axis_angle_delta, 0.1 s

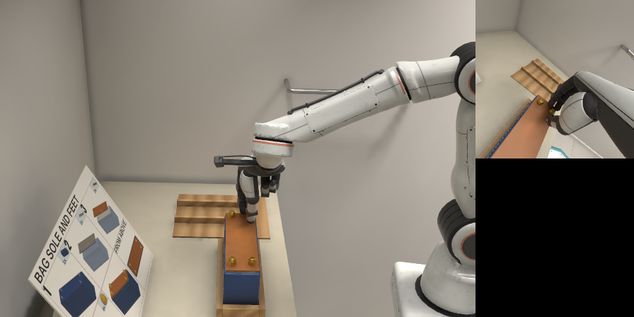R 555 -92 140, -1 0 -100, 28 -96 0, 20, tips 21 46 176, 34 87 177, 9 88 178, -14 58 91, -30 56 82. Base. Camera 431 1059 862, 12 -89 -45, -99 -16 4

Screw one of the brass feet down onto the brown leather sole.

position: -0.1 -0.2 0.2; rotation: -0.01 -0.03 1.00 22.6; gripper: 1.0; thumb: 0.0 0.5 0.0; index: 0.0 -0.4 0.0; middle: 0.0 -0.5 0.0; ring: 0.0 0.0 0.2; little: 0.0 0.0 0.3
base: 0.0 0.0 0.0
